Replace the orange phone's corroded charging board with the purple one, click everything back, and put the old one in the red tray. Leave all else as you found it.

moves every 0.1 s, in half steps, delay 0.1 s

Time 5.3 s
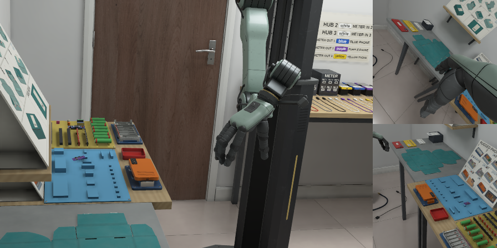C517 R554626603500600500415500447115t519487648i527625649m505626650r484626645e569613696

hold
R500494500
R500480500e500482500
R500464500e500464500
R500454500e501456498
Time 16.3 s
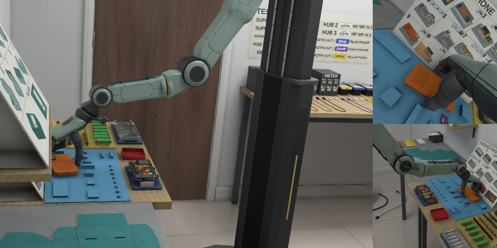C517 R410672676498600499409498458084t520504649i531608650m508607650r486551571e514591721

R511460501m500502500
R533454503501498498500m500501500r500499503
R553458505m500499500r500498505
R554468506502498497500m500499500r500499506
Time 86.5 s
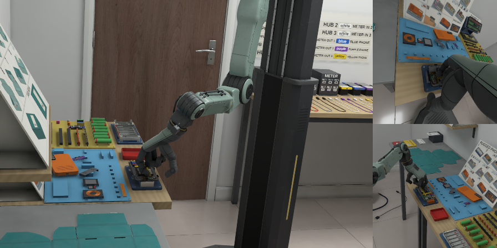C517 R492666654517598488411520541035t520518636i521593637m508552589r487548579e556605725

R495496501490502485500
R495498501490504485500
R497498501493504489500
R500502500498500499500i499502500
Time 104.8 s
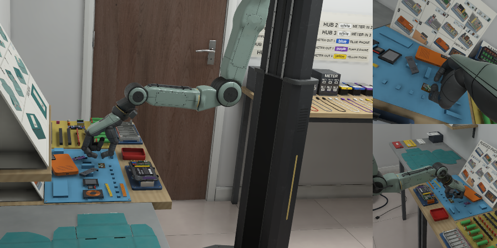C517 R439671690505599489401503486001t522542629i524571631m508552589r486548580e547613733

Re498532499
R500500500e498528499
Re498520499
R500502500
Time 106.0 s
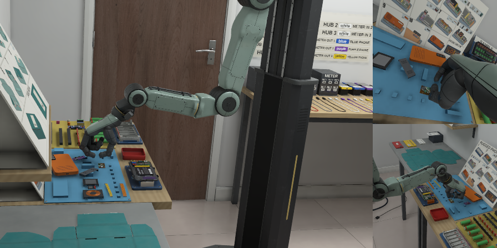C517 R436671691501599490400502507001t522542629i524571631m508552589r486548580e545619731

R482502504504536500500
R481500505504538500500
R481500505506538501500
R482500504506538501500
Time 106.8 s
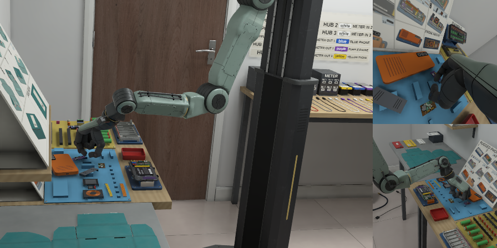C517 R428671694497600498420499560001t522542629i524571631m508552589r486548580e532614721

R479498504505538499500
R479500504505538499500
R481500505505538499500
R481500505505536496500
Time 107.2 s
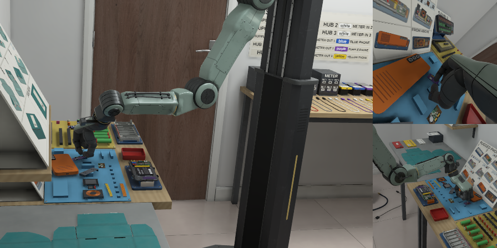C517 R423671695498600503441497581001t522542629i524571631m508552589r486548580e520607714

R479500504505536496500
R479502504505536496500
R482504504504532498500
R486508504504524498500
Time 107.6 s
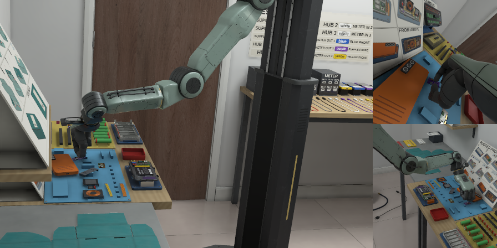C517 R419672696502600506465495593001t522542629i524571631m508552589r486548580e506596706

R492510502502516497500
R496506502501508498500
R499500502500502500500
hold
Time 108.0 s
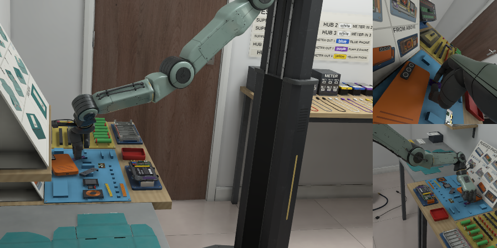C517 R418673696503600507472494596001t522542629i524571631m508552589r486548580e500590704

hold
R501502503500496500500
R501506503500492500500
R501508505503492499500
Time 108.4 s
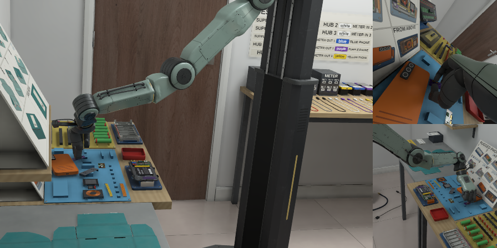C517 R418674697503600507469495595001t522542629i524571631m508552589r486548580e502592704

R501508503503494499500
R500512500500496500500
R500514500
hold
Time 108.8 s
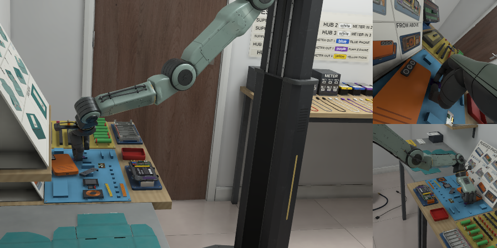C517 R418676697503600508466494594001t522542629i524571630m508552589r486548580e502592704

R500502500
Rt500502500i500498500
Rt500505500i501495500
R500502500
Rt500504500i501495500
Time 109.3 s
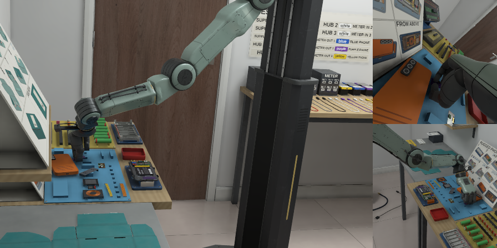C517 R418676697503600508466494594000t522544629i525567630m508552589r486548580e502592704

Rt500499500i500496501
Rt501501499i500499500
Rt501504497i500498498m500500498r500500498
Rt501507496i501496497m500500496r500500496
hold
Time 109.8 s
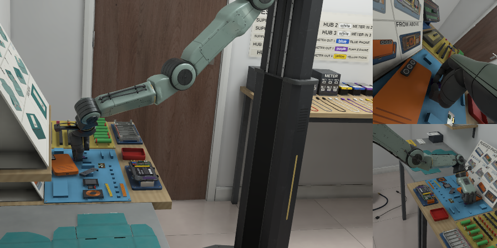C517 R418676697503600508466494594000t522544629i525566630m508552588r486548579e502592704

R500500500498500503500m500500496r500500496
R500496500497500505500m500500496r500500497
R502494501496500507500m500500496r500500497
R502492501496500507500m500500496r500501497
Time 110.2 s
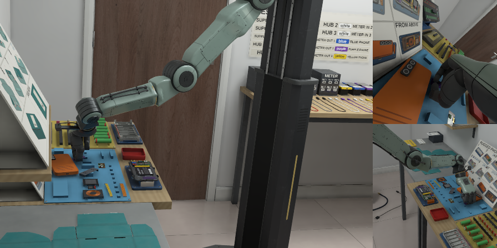C517 R418676697500600506466494594000t522545629i525566630m508552583r486548574e505595706

R502492501496500507500
R502490501498500508500m500500496r500501497
R502492501498500508500
R500492500496500507500m500501498r500501497
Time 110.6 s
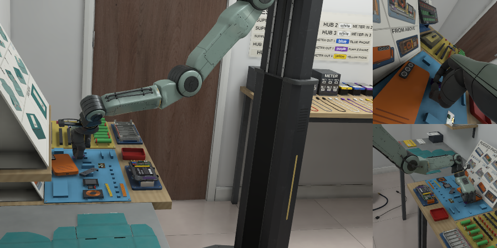C517 R418674697495600504467495594000t522545629i525566630m508552578r486549570e509599709

R500492500496500507500
R502494501496500507500t501506497m500502499r500502498
R502494501496500507500
R502494501497500505500
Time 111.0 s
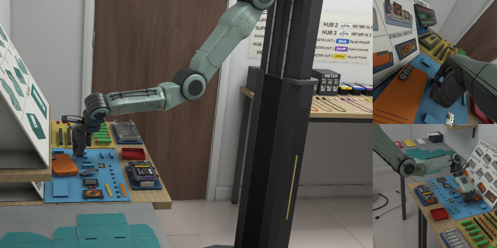C517 R418672697489599500467496594000t522545629i525566630m508554576r486551567e513603711

hold
hold
hold
R500494500
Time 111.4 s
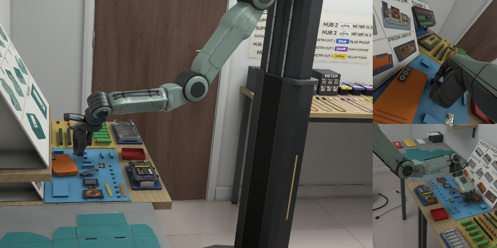C517 R418672697488599499467496594000t522545629i525566630m508554576r486552567e514603711

R500482500e502486501
R500466500e502470501
R500454500e502462501
R500452500e502462501
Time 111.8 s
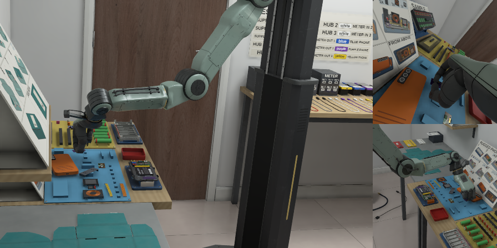C517 R418666697488599499467496594000t522545629i525566630m508554576r486552567e514598711

R500458500e502462501
R500466500e502462501
R500478500e500462500
Re500476500
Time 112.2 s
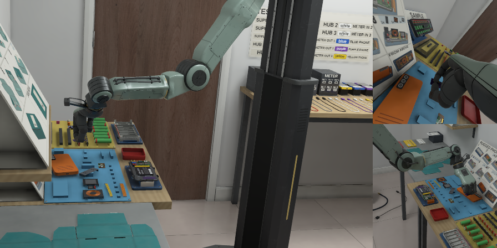C517 R418657697488599499467496594000t522545629i525566630m508554576r486552567e514590711

R500498500
hold
hold
hold
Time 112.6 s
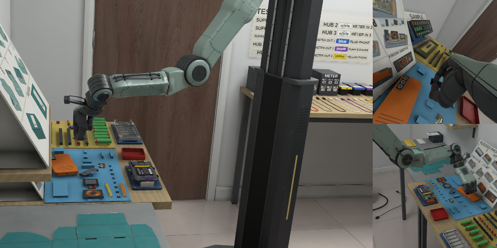C517 R418657697488599499467496594000t522545629i525566630m508554576r486552567e514589711

R521502487500502500500
R544506472500504500500
R564510456502506501500
R580512444500508500500t501506498i501494497
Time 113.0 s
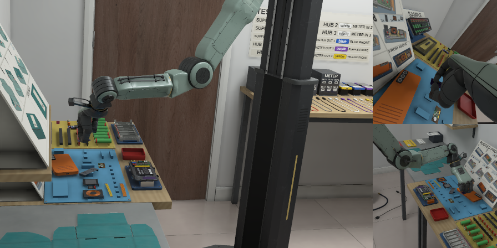C517 R427658692487599500470496595000t522545629i525566630m508554576r486552567e519591710

R587514439500508500500
R587514439500508500500
R587514439498510499500
R587514439499510497500
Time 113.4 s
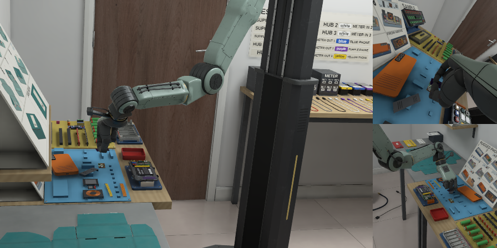C517 R446661679486599501476496597000t522545629i525566631m508554576r486552567e529595707

R589516440499508497500
R588516438499508497500
R588514438501508498500
R587514439501510498500
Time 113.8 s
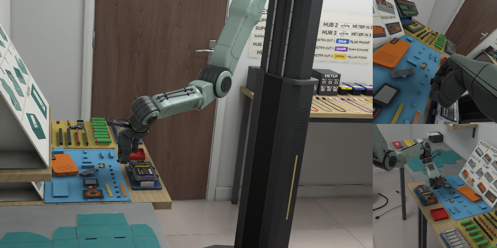C517 R466664666487599502482496598000t522545629i525566631m508554576r486552567e535595702

R584514442498510499500
R576514447497508498500
R557514461499506497500
R534514476
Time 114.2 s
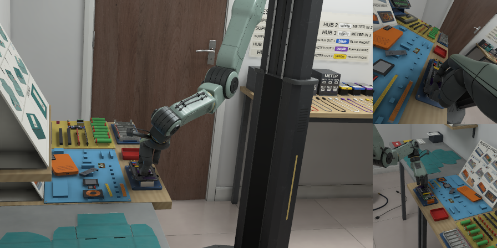C517 R482668655486599503488496599000t522545629i525566631m508554576r486552567e540594696

R516510488
hold
hold
R498498499498500499500
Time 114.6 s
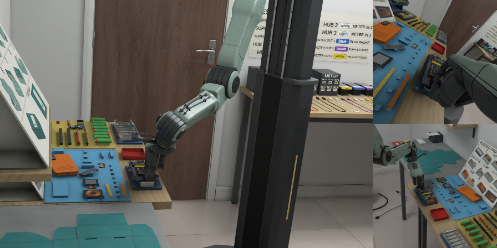C517 R484669654487599503489496599000t522545629i525566631m508554576r486552567e540593695

hold
R500504500
R500506500
R498506499
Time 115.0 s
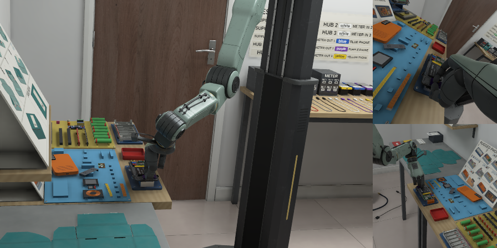C517 R484670653488599502489496599000t522545629i525566631m508554576r486552567e540593695

R498506499
hold
hold
hold
R500502500500502500500t500504498i500496497
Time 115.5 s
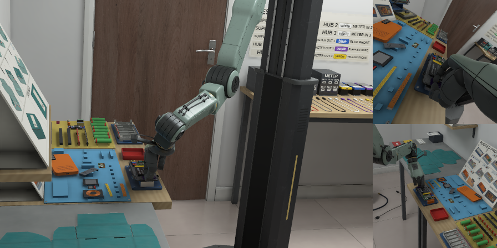C517 R484670653487599502489496599000t522545629i525566631m508554576r486552567e540593694

Rt500501499i500498499
Rt500499500i501500500
Ri500501500
Rt500498500
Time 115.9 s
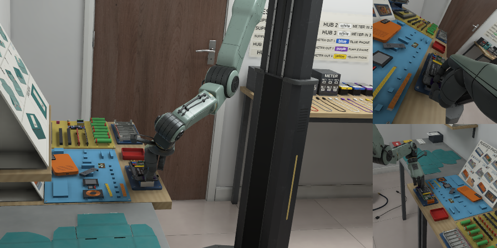C517 R484670653487599502490496599000t522544629i525567631m508554576r486552567e539593694

Ri500502500
Rt500496500i500503500
Rt500496501i500504500
Rt500496501
Rt500500501
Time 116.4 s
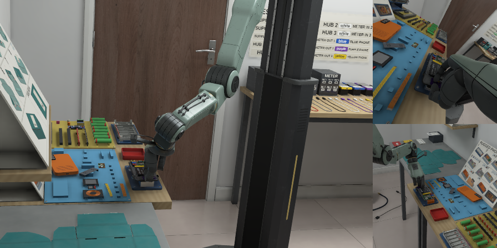C517 R484670653487599502490496599004t522540629i525570630m508554576r486552567e539593694

Rt500501500
Ri500501501
Rt500501500
R498498503
R489488512
R475480523498502499500t500499500i499501501
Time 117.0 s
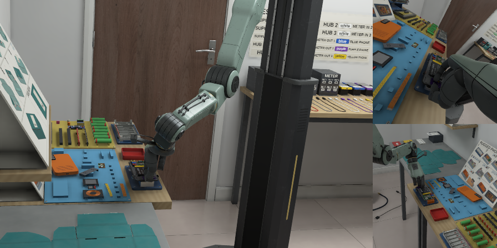C517 R484670654487599502489496599003t522541629i525571631m508554576r486552567e539593695

R451484541498504499500i499501500m500499503r500499502
R429496563498506499500t501503498
R423504576498508499500t501505498i500500499m500499504r500499504
R420500572497508501500t500502499m500499506r500499506
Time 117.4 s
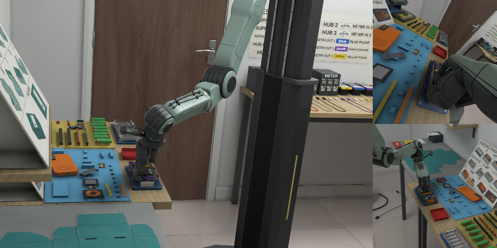C517 R472667664489599501493498600004t522540629i524572631m508553579r486551569e535594701

R419500569499506502500m500500507r500499507
R420502567499506502500m500500507r500499506
R427510564499506502500m500500505r500499505
R436518556499506502500r500499503
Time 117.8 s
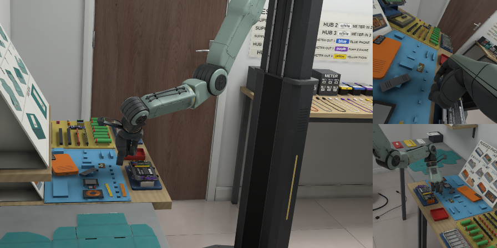C517 R455668679489599500498500600002t522541629i524572630m508553587r487549577e526593705

R459526536499504502500m500500502
R482530515
R495520504
hold
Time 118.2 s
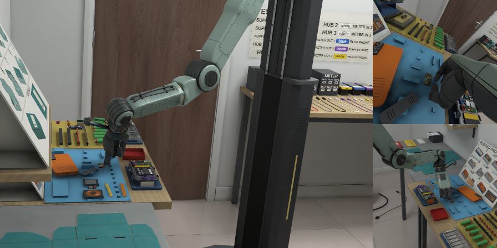C517 R447674685489599499500501600002t522541629i524572630m508553589r487548579e522591705

hold
R484504500500504500500
R470508499500506500500
R475514500
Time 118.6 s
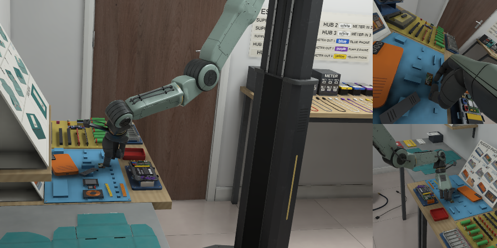C517 R445675685488599500502500600002t522541629i524572630m508553590r487548579e518588703

R489518499
R498510499
R500502500
Ri499500501
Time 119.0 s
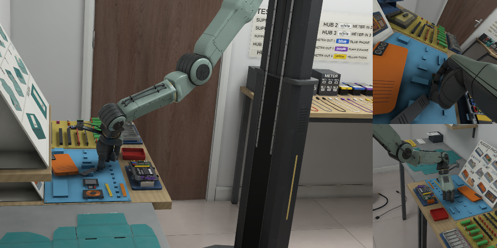C517 R442677685488599500503500600002t522541629i524571630m508553590r487548579e515586701

Rt500501500
Rt500505500i500496501
hold
Rt500499500i500496501
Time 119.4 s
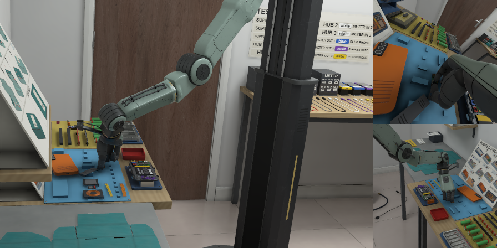C517 R442677685488599500503500600000t522543629i524569630m508553590r487548579e515586701

Rt500501499i500499500
Rt501504498i501498499m500500498r500500499
Rt501506497i501497498m500499496r500500496
R501496498
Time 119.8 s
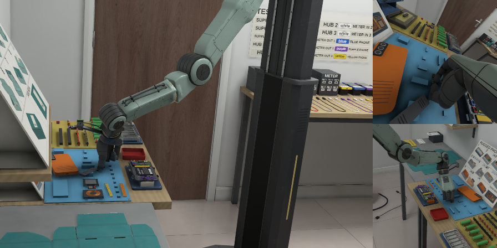C517 R442677685488599500503500600000t522542629i525568630m508553588r487548579e515586702

R500490500m500500496r500500496
R500486500m500500496r500500497
R500486500m500500496r500500497
Rm500500496r500501497
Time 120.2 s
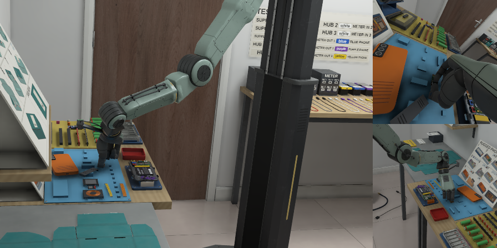C517 R442675685488599500503501600000t522543629i525568630m508552583r487549573e516587703

R502498501m500500496r500501497
R500500500t500502500i500498500m500500496r500501497
Rt499497502i499502502m500500503r500499503
Rt499501502i499499502m499500511r500499510
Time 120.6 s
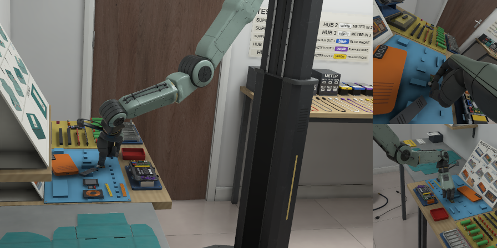C517 R442674685488599500503500600000t523547627i525565629m508552578r487550570e517587703

Rt500503501i500497501
R500498500t500504500
Rt500502499i500498499m500501501r500500501
Ri500497498m500501498r500500497
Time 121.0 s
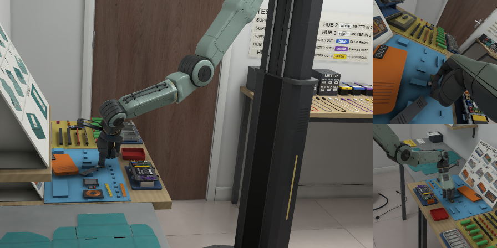C517 R442674685488599500503500600000t522548629i525564631m508552589r487549580e517587703

Rt500502499m500500497
Rm500500496r500500496
Rm500500497r500500497
R500496500500496500500i500498499m500500497r500501497
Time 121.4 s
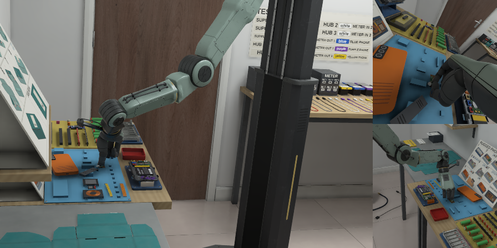C517 R442674685488599500503500600000t522548629i525564631m508552585r487549576e517587703

R499490502500488500500
R498492503500478500500t500501499i500499499m501500500r500501500
R498496503500470500500t501498500i500503500m500500503r500499503
R498498503500466500500t500495500i499506500m500501504r500499505
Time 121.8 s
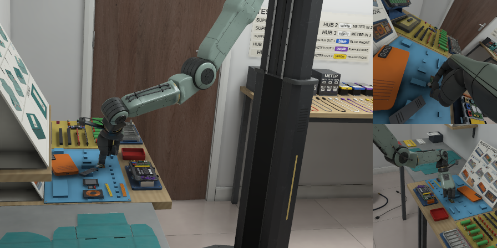C517 R442672686489599498487500599000t522548628i525565631m508552584r487549575e522592707

R499500506499464502500t500495500i499506500m499501504r500499505
R497500505499462502500m500500503
R497500505500462500500m500500502
R497500505499464502500m500499502
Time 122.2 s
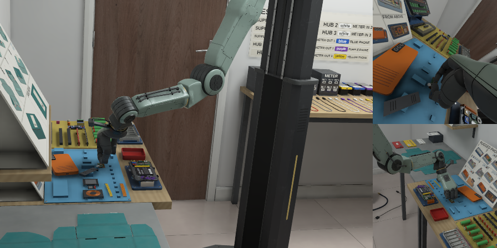C517 R441672686490599495463501593000t522543628i524570631m508553588r487548580e530597713

R499502506499464502500
R497500505499464502500
R497500505500464500500
R497500505500464500500
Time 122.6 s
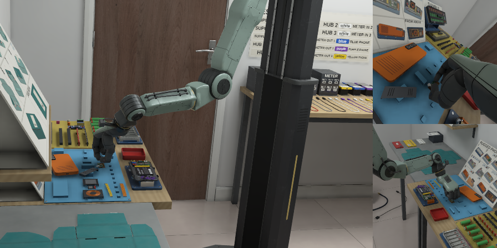C517 R441672687492599492436501577000t522543628i524570631m508552590r487548580e537601720

R498500503499464502500
R497500505497464501500
R497500505498464499500
R497500505500464500500
